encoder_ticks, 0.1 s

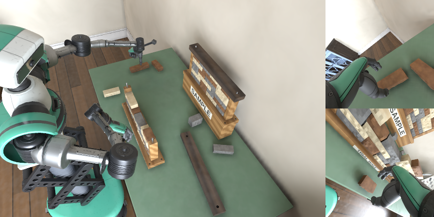R joints 85 35 -110 134 43 -104 101, 307 -108 875, -16 -32 -93, 99 -10 -14, 63, tips 15 8 124, 24 86 125, 7 86 125, -10 40 66, -22 39 60. L joints 79 36 -85 44 48 -88 107, 607 458 877, 0 0 -100, 6 -100 0, 64, tips 15 -7 124, 23 -86 126, 6 -86 126, -10 -41 66, -22 -39 60. Torso joints 288. Base. Camera 277 -719 1837, 25 58 -78, 92 -40 0
3010,2445,801,3578,2538,866,3195,63,15,8,124,24,86,125,7,86,125,-10,40,66,-22,39,60,2944,2460,1085,2554,2591,1052,3260,64,15,-7,124,23,-86,126,6,-86,126,-10,-41,66,-22,-39,60,288,0,0,2048

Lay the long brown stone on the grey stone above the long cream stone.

2985,2435,775,3549,2503,884,3197,52,15,14,124,24,81,125,6,82,125,-10,40,66,-21,39,60,2944,2460,1085,2554,2591,1052,3260,65,15,-6,124,23,-86,126,6,-87,126,-10,-41,65,-21,-39,59,288,0,0,2048
